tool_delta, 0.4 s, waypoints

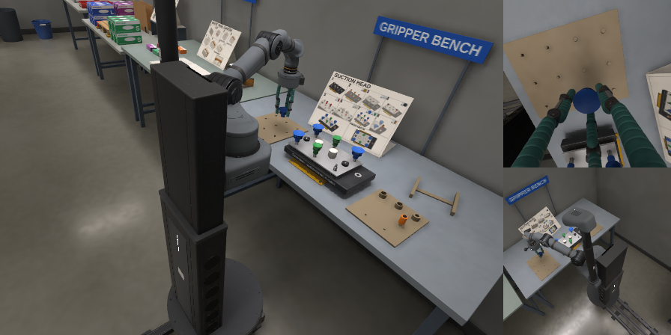R 213 637 1355, 0 100 2, 43 -2 90, 49. Base. Camera 748, 5 59 80, 100 -8 0

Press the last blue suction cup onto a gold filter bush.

R393406469501499511494 B500500500
